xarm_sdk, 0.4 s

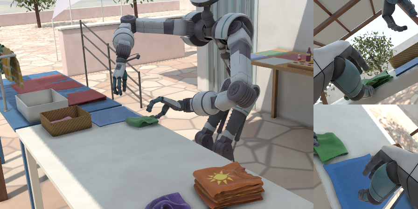R 688 -136 148, -6 -4 -100, 82 57 -8, 40, tips 21 28 153, 30 88 154, 6 88 154. L 607 81 41, 88 -1 -48, -48 2 -88, 45, tips 21 -25 153, 29 -91 155, 6 -91 154. Base. Camera 1637 1887 747, -48 -82 -30, -85 52 -5
right.set_servo_cartesian([687.9, -136.1, 147.9, -175.5, -0.1, 124.9])
right.set_gripper_position(288)
right.move_thumb(21.1, 27.6, 153.1)
right.move_index(29.7, 88.3, 154.3)
right.move_middle(5.6, 88.3, 154.3)
left.set_servo_cartesian([606.9, 81.4, 40.9, -118.4, 0.5, -91.1])
left.set_gripper_position(323)
left.move_thumb(21.2, -25.1, 153.5)
left.move_index(29.4, -90.7, 154.5)
left.move_middle(5.6, -90.8, 154.2)
base.move(0.0, 0.0, 0.0)

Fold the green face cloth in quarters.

right.set_servo_cartesian([687.7, -136.1, 148.1, -175.5, -0.1, 124.9])
right.set_gripper_position(289)
right.move_thumb(21.4, 28.2, 153.1)
right.move_index(29.6, 87.9, 154.2)
right.move_middle(5.6, 87.9, 154.2)
left.set_servo_cartesian([605.2, 81.8, 35.6, -118.4, 0.5, -91.1])
left.set_gripper_position(224)
left.move_thumb(21.3, -33.9, 153.5)
left.move_index(29.4, -84.3, 154.5)
left.move_middle(5.6, -85.2, 154.2)
base.move(0.1, 0.0, 0.0)
